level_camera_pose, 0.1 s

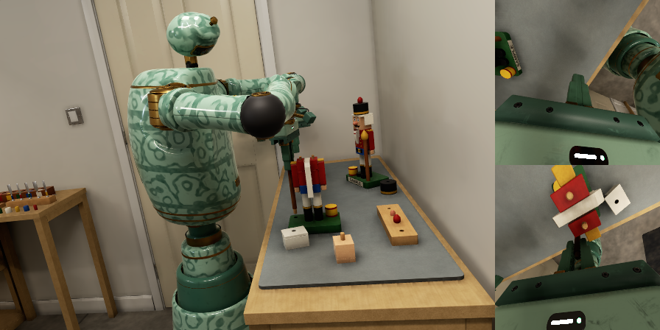R 80 262 1037, 0 100 1, -43 1 -90, 12. L 126 265 1255, 0 100 0, -100 0 -8, 0. Base. Camera 1255, -4 23 97, 99 15 0
R520565509500600501457501410012 L532566564500600500400500492000 B500500500

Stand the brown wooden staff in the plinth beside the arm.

R520566509500600501457501410000
